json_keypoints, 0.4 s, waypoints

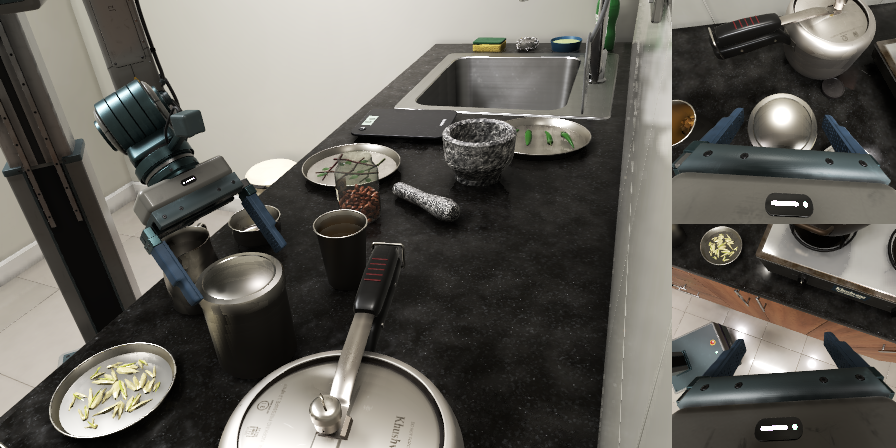R 720 -254 226, 22 47 -86, 93 -36 4, 110. L 676 328 133, 60 32 -74, 46 -89 -1, 110. Camera 1198 309 472, -83 23 -51, 32 94 -11
{"right": {"points": [693.5, -310.1, 328.2, 658.9, -230.4, 223.0, 780.1, -276.9, 228.1]}, "left": {"points": [604.6, 289.8, 221.4, 706.2, 270.2, 132.5, 646.5, 385.6, 133.6]}}

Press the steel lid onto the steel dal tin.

{"right": {"points": [692.8, -310.2, 328.3, 658.3, -230.4, 223.0, 779.6, -277.0, 228.3]}, "left": {"points": [566.2, 269.6, 288.6, 668.4, 250.1, 200.2, 608.4, 365.4, 201.1]}}
